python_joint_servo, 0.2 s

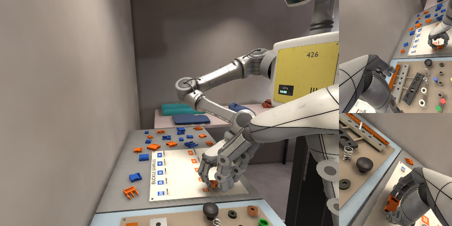R joints 70 26 -102 124 30 -99 134, 483 13 841, 0 0 -100, 97 -23 0, 33, tips 14 25 134, 26 74 135, 7 74 135, -11 46 60. L joints 60 85 -53 111 110 -56 -24, 602 343 1066, 0 0 -100, -50 86 0, 104, tips 9 10 133, 25 -112 135, 6 -113 135, -11 -113 131. Torso joints 747. Base. Camera 789 488 1224, -29 -93 -23, -95 30 -4
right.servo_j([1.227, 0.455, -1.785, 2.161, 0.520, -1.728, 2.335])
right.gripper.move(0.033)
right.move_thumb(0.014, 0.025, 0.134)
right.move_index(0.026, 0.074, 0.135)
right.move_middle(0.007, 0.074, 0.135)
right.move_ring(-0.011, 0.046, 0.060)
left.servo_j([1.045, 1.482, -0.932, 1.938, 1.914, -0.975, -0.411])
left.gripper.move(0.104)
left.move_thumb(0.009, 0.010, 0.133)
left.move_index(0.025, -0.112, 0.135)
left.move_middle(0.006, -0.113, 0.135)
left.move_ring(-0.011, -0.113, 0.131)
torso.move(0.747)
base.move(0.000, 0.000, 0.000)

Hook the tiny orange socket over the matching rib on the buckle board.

right.servo_j([1.229, 0.448, -1.790, 2.157, 0.518, -1.738, 2.336])
right.gripper.move(0.018)
right.move_thumb(0.016, 0.037, 0.132)
right.move_index(0.025, 0.068, 0.134)
right.move_middle(0.006, 0.069, 0.134)
